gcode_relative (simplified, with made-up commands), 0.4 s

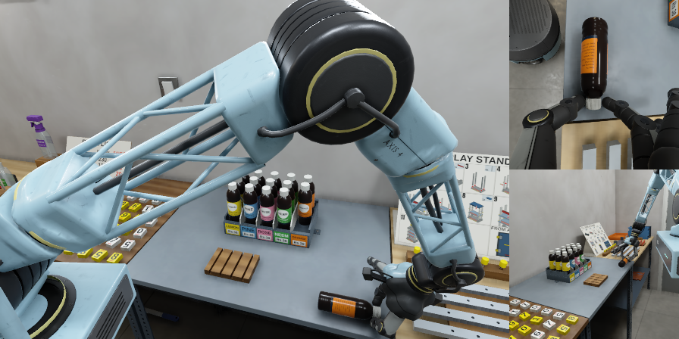R 328 -611 32, 31 28 -91, 94 -24 24, 29, tips 0 -28 176, 30 123 159, 0 24 177, -30 119 162. Base. Camera -228 -406 717, 88 11 -47, 9 -99 -6

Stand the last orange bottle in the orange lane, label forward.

G91 G1 X0.2 Y0.2 Z-0.6 A0.0 B0.0 C0.0 S22.2
M100 (thumb) 0.0 1.8 0.0
M100 (index) 0.0 -0.7 1.7
M100 (middle) 0.0 -3.6 0.3
M100 (ring) 0.0 -0.5 0.9
